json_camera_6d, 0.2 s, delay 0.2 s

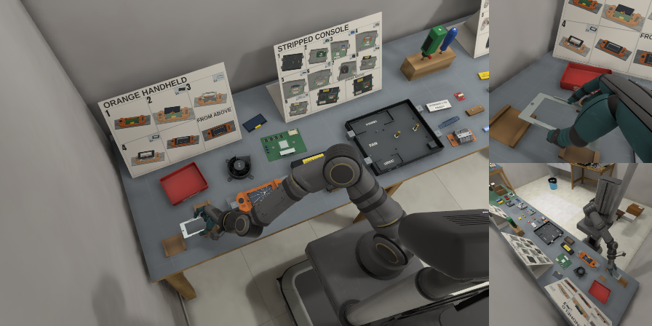R -144 194 1224, -57 57 59, -37 -82 43, 31, tips 14 10 105, 14 69 106, 5 38 53. Base. Camera 1244, -1 -46 -89
{"arm": {"position": [-0.144, 0.194, 1.224], "rotation": [-0.730, -0.026, -0.683, -0.371, -0.824, 0.428], "gripper": 0.031, "thumb": [0.014, 0.010, 0.105], "index": [0.014, 0.069, 0.106], "middle": [0.005, 0.038, 0.053]}, "base": [0.000, 0.000, 0.000]}

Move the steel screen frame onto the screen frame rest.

{"arm": {"position": [-0.221, 0.248, 1.228], "rotation": [-0.732, -0.030, -0.681, -0.364, -0.827, 0.429], "gripper": 0.016, "thumb": [0.016, 0.030, 0.102], "index": [0.015, 0.049, 0.103], "middle": [0.005, 0.038, 0.053]}, "base": [0.000, 0.000, 0.000]}
